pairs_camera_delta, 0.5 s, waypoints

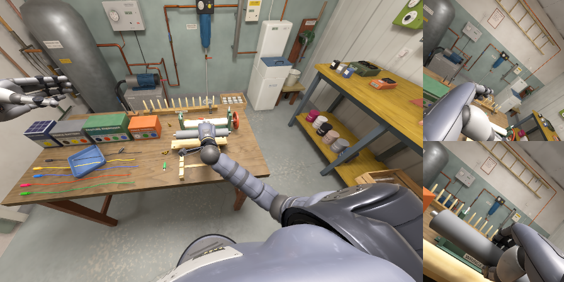R -44 -38 706, -7 7 99, -9 -99 7, 37, tips 16 20 125, 20 72 125, 4 72 125, -13 72 122, -27 70 109. L -368 -119 337, 89 -19 42, 43 67 -61, 96, tips 15 12 123, 21 -106 124, 4 -106 125, -13 -107 122, -28 -104 102. Base. Camera 666, 0 -64 -77

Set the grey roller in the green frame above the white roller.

R: position x=+17 y=-110 z=+20 rotation rx=+1.0 ry=+0.0 rz=+0.0 grip=-15 thumb thumb_x=+1 thumb_y=+30 thumb_z=-9 index index_x=+0 index_y=-16 index_z=-4 middle middle_x=+1 middle_y=-7 middle_z=-2 ring ring_x=+0 ring_y=-3 ring_z=-1 little little_x=+0 little_y=+0 little_z=+0 | L: position x=+0 y=+1 z=-1 | base forward=+0 left=+0 turn_left=+0.0
